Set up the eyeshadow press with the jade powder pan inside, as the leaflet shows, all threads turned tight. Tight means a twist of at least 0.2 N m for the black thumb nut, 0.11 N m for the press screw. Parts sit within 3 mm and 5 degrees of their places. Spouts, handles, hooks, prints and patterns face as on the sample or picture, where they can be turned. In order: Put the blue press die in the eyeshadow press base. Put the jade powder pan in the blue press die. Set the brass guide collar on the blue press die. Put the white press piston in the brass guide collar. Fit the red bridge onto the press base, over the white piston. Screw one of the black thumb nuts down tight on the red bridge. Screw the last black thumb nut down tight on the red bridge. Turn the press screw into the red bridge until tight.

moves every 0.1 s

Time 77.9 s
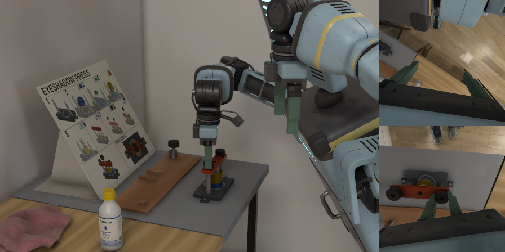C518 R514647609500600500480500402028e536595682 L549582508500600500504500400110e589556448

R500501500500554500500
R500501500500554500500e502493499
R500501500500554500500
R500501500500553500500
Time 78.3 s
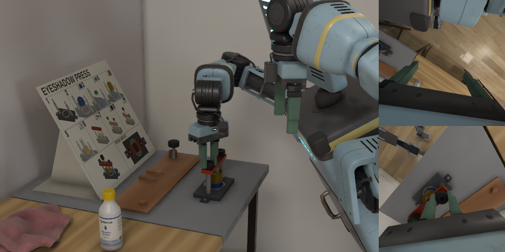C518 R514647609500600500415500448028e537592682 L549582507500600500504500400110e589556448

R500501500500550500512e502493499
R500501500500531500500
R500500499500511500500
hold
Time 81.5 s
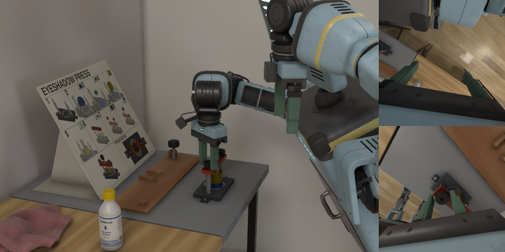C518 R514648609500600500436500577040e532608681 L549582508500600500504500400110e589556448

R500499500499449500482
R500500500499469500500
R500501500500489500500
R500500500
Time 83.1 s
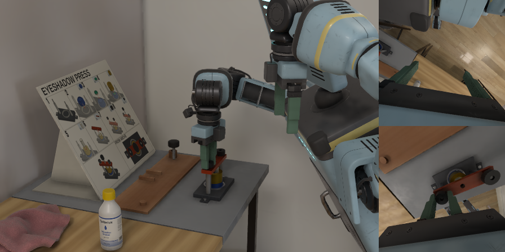C518 R514648609500600500565500576028e534605682 L549582508500600500504500400110e589556448

R500500499500555500500e501493499
R500500499500555499500
R500500499500555499500
R500500499500555500500e502493501
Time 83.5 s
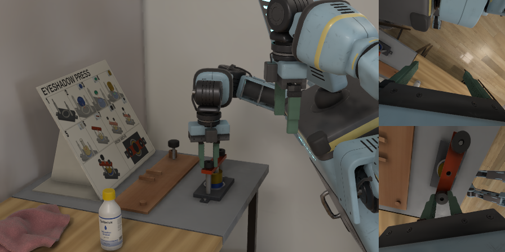C518 R514648609499600500600501502028e534603682 L549582508500600500504500400110e589556448

R500500499500555499500
R500500499500555499500
R500500499500555500500e502493501
R500500499500554500500
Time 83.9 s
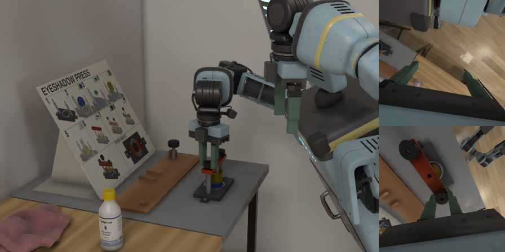C518 R514648609500600500569500428028e535599682 L549582508500600500504500400110e589556448

R500500500500555500500
R500500500500555500500e502493500
R500500500500555500500
R499501500500555500500e502492499
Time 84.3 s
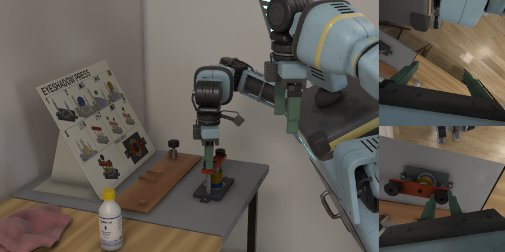C518 R514648609500600500493500400028e536597682 L549582508500600500504500400110e589556448

R499501500500555500500
R500501500500555500500
R500501500500555500500e502492499
R500501500500555500500
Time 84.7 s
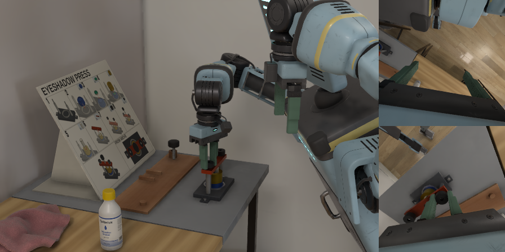C518 R514648608500600500422500438028e537593682 L549582508500600500504500400110e589556448

R500501500500555500500
R500501500500551500511e503492500
R500501500500531500500
R500500500500511500500
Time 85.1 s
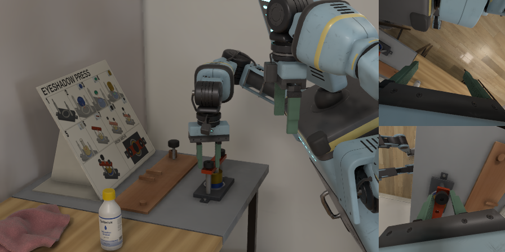C518 R514648608500600500400500492039e537591682 L549582507500600500504500400110e589556447

hold
R500499500500496500500
R500499500500477500500
R500500500500456500500
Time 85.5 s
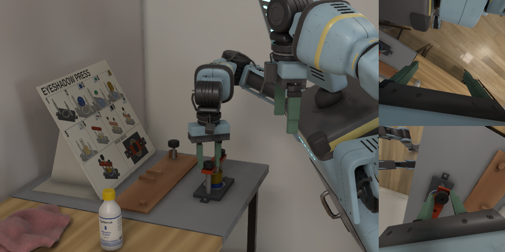C518 R514648608500600500405500469039e537591682 L549582507500600500504500400110e589556448

R499501500500447500500e498507501
R500500500500445500500
R500499500500445500500
R500500500500445500500e498507501
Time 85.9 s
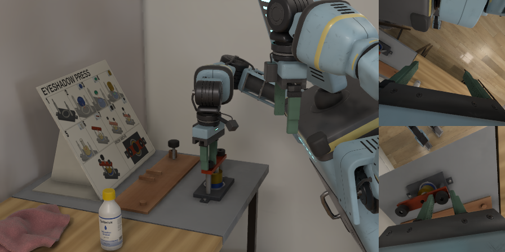C518 R514648609500600500458500409039e536595682 L549582507500600500504500400110e589556448

R500501500500445500500
R500500500500445500500e498505499
R500500500500446499500
R500500500500446500500
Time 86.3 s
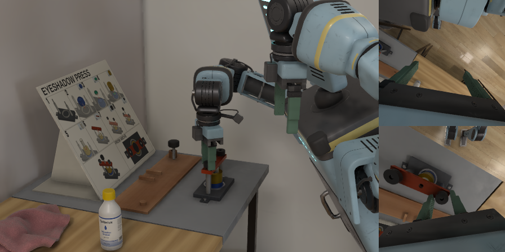C518 R514648609500600500539500408039e535598682 L549582507500600500504500400110e589556448

R500500500500445500500e498507500
R500500500500445500500
R500500500500445500500e499504500
R500500500500445500500
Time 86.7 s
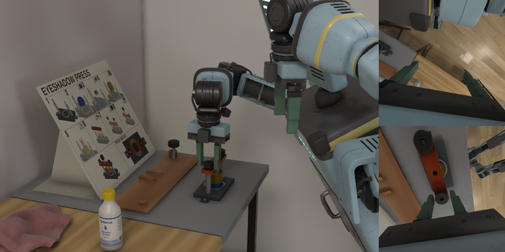C518 R514648609500600500595500467039e535601682 L549582508500600500504500400110e589556447

R500500500500445500500
R500501500500445500500e499505500
R500500500500446500500
R500499500500446500500
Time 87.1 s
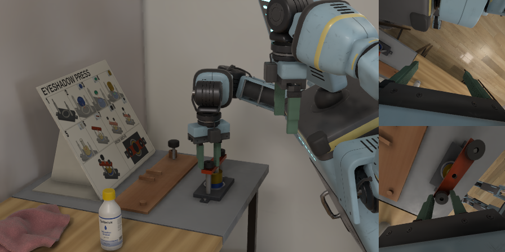C518 R514648609500600500588500547039e534603682 L549582507500600500504500400110e589556447

R500500500500445500500e499505500
R499501500500444500500
R499500500500445500500
R500500500500445500500e499505500
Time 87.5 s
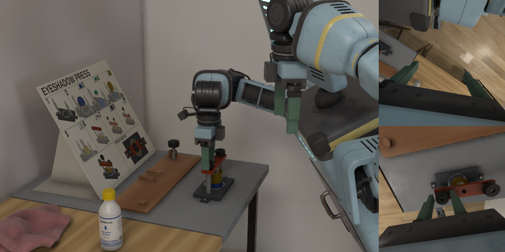C518 R514648609500600500523500597039e533606682 L549582508500600500504500400110e589556448

R501500500500446500500
R500500500500446500500
R500500499500445500500e499503500
R500500500500445500500
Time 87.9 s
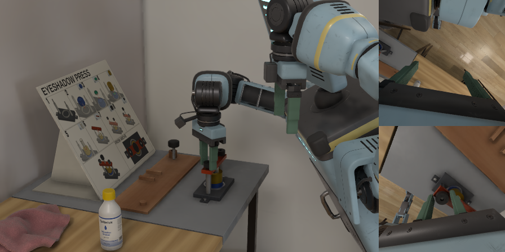C518 R514648608500600500444500583039e533608682 L549583507500600500504500400110e589556448

R500500500500445500500
R500500500500449500500
R500500500500469500500
R500500500500489500500
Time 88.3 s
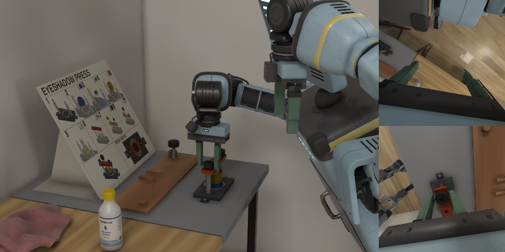C518 R514648609500600500407500538039e532611681 L549582508500600500504500400110e589556448

hold
R500500500500500500483
Re501497501
hold
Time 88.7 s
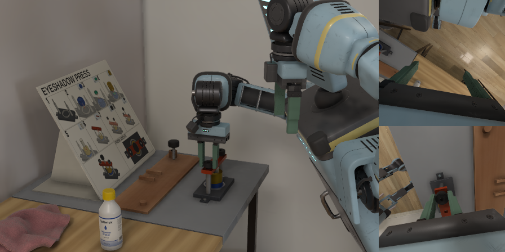C518 R514648609500600500407500537028e532610681 L549582508500600500504500400110e589556448

hold
hold
hold
R500500500500523500490
R500500500500546500500
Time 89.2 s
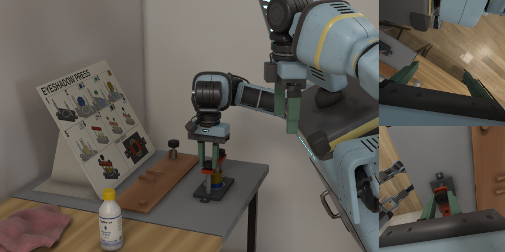C518 R514648609500600500413500550028e532610681 L549582507500600500504500400110e589556447

R500500500500554500500e502492502
R500500500500555500500
R500500500500555500500
R500500500500555500500
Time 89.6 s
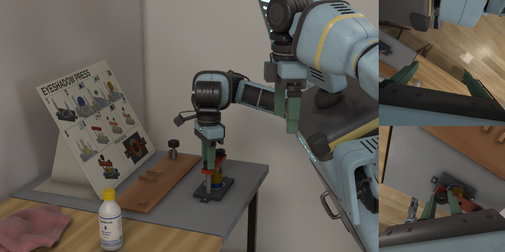C518 R514648609500600500478500598028e533607682 L549582508500600500504500400110e589556448

R500500500500555500500e502493502
R500500500500554500500
R500500500500554500500
R500500499500555500500e501494499
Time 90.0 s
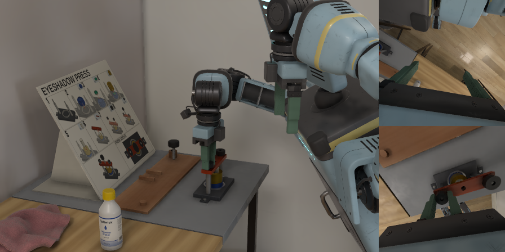C518 R514648609500600500557500582028e533605682 L549582508500600500504500400110e589556448

R500500499500555500500
R500500499500555500500
R500500499500555500500e502493501
R500500499500555500500
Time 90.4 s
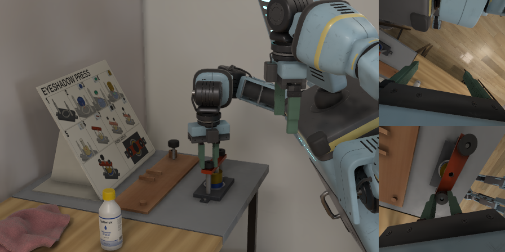C518 R514648609500600500599500513028e534602682 L549582508500600500504500400110e589556448

R500500499500555500500
R500500499500555500500e502493501
R500500499500555500500
R500500499500555500500
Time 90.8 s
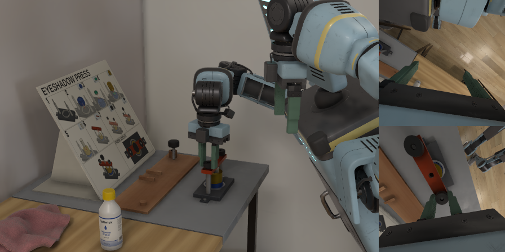C518 R514648609500600500576500435028e535600682 L549582508500600500504500400110e589556448

R499500499500555500500e501492498
R499500499500555500500
R499500500500555500500
R499500500500555500500e502492499
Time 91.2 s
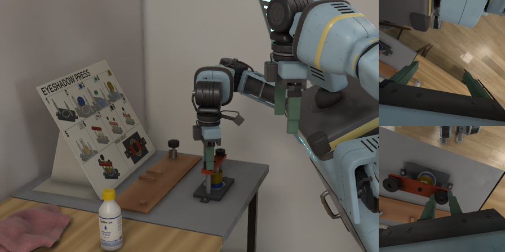C518 R514648609500600500503500400028e536597682 L549582508500600500504500400110e589556447

R499500500500555500500
R499500500500555500500
R499500500500554500500e502492499
R499500500500554500500
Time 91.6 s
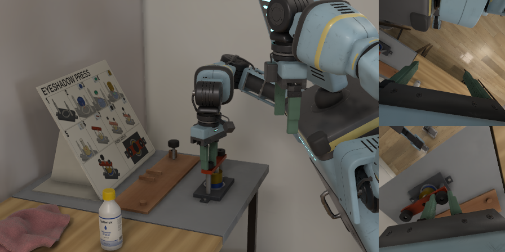C518 R514648608500600500429500430028e537594682 L549582508500600500504500400110e589556447

R500500500500555500500
R500500500500551500511e502493499
R500500500500532500500
R500500500500511500500
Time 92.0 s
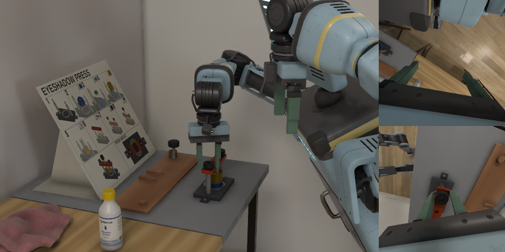C518 R514648608500600500400500491039e537591682 L549582507500600500504500400110e589556447

hold
R500500500500496500500
R500500500500477500500
R500500500500456500500
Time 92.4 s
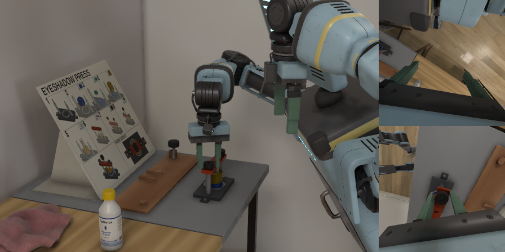C518 R514648608500600500402500478039e537592682 L549582507500600500504500400110e589556447

R500500500500447500500e499506502
R500500501500445499500
R500500500500445499500
R500501500500445500500e498506500
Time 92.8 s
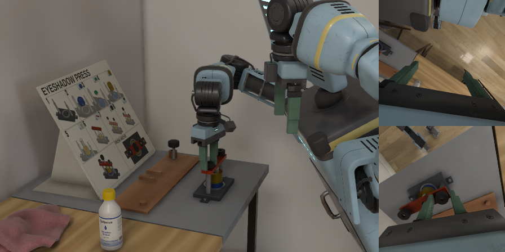C518 R514648609500600500449500414039e536595682 L549582507500600500504500400110e589556448

R500500500500445500500
R500500500500445500500
R500500500500445500500e498507500
R500500500500449500500
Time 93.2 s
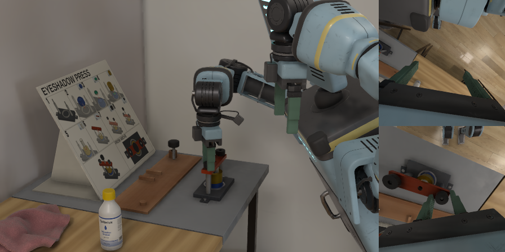C518 R514648609500600500530500405039e535598682 L549582508500600500504500400110e589556448

R500500500500468500500
hold
hold
R500500500500500500483
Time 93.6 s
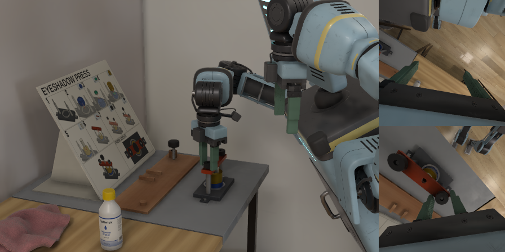C518 R514648609500600500556500417039e535599682 L549582508500600500504500400110e589556448

hold
hold
hold
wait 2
R500500500500518500490e501495499
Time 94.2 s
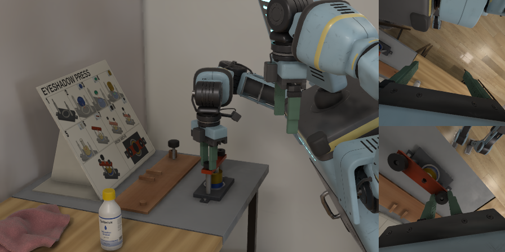C518 R514648609500600500556500417028e535599682 L549582508500600500504500400110e589556448

R500500500500536500500
R500500500500542500500
R500500500500542500500e502493500
R500500500500542500500
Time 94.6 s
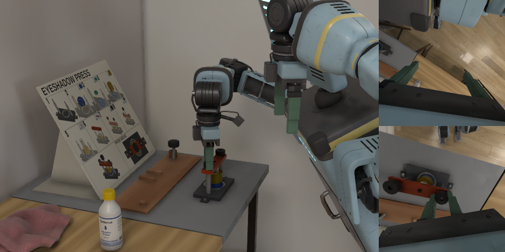C518 R514648609500600500501500400028e536597682 L549582508500600500504500400110e589556448

R500500500500543500500
R500500500500544500500
R500500500500543500500e502493499
R500500500500537500500
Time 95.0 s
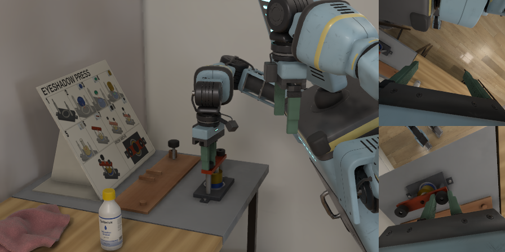C518 R514648609500600500443500418028e536595682 L549583508500600500504500400110e589556448

R499500500500528500500
R499500500500517500500
hold
R500500500
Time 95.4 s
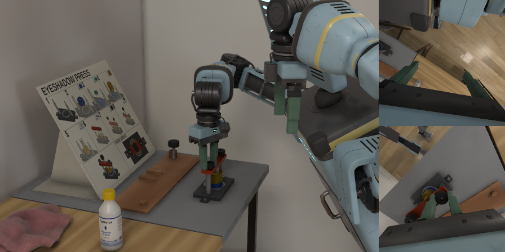C518 R514648609500600500425500434028e537594682 L549582508500600500504500400110e589556448

hold
R500500500500502500511
hold
hold
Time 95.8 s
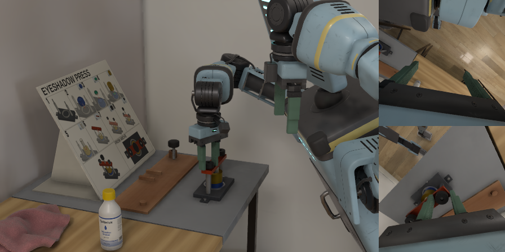C518 R514648609500600500424500435039e537594682 L549582508500600500504500400110e589556448

hold
R500498500
R499490501500498500500
R498481505500494500500
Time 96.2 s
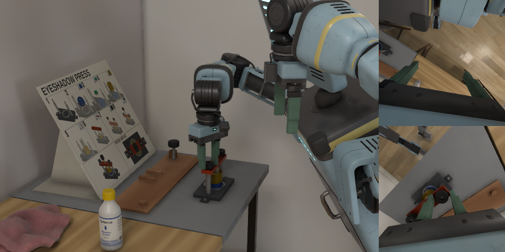C518 R514647609500600500424500435039e537593682 L549582508500600500504500400110e589556448

R494480519500481500500
R488485532500467500503
R486494538500461500500e518509521
R485501539500459500500e518511520
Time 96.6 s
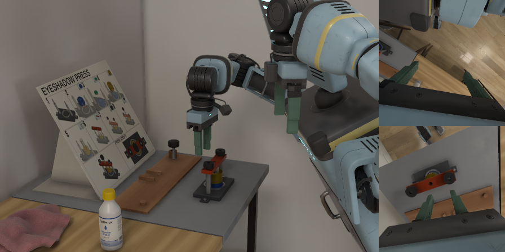C518 R509640621500600500458500409042e543595689 L549582508500600500504500400110e589556447

R485503539500457500500e517513518
R486504539500457500503e517514517
R485504540500458501500e517511515
R485503540501458501500
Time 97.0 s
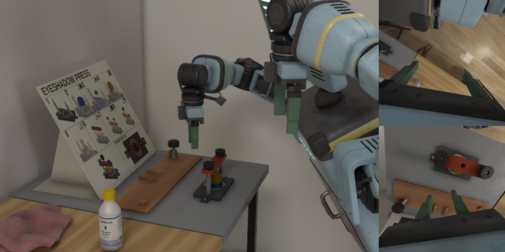C518 R503642638500600499520499402045e551601697 L549582507500600500504500400110e589556447

R485503539501457500500
R485504538500457500500
R485504539500458500503
R485503540500458501500e510503506
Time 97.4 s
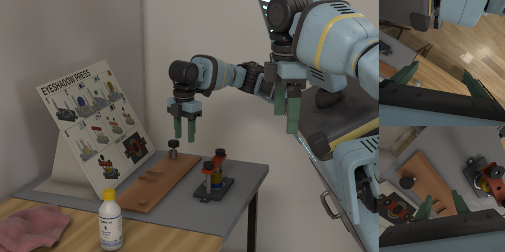C518 R496643656500600499575499433048e556605701 L549582507500600500504500400110e589556448

R485503540500457501500
R485503539501457501500
R486504538501459500500
R489507528501470500500
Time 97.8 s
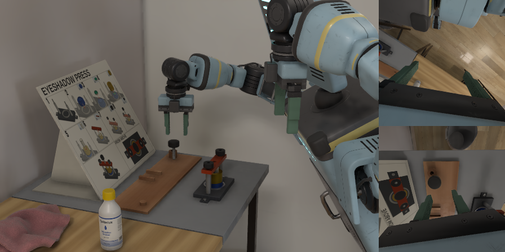C518 R490645673501600500600499491048e558607703 L549582507500600500504500400110e589556448

R494510516500482501500
R497508507500491501500
R499504503500496500500
hold
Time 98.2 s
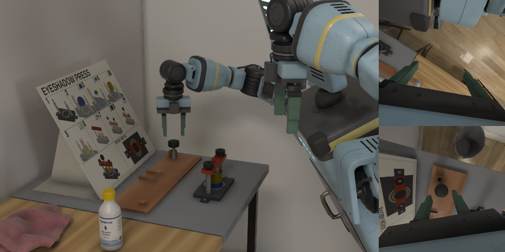C518 R488648678500600500600500509048e559608703 L549582508500600500504500400110e589556448

hold
hold
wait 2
R499512500
R499522500
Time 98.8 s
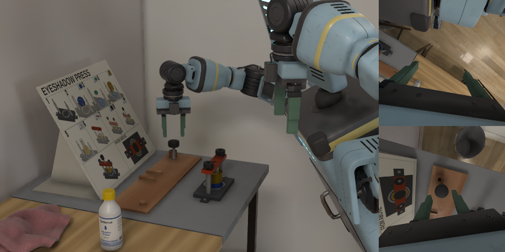C518 R488650678500600500600500509048e559609703 L549582507500600500504500400110e589556448

R500524500
R500519500500500501485e502503502
R500511500e502499502
R500503500
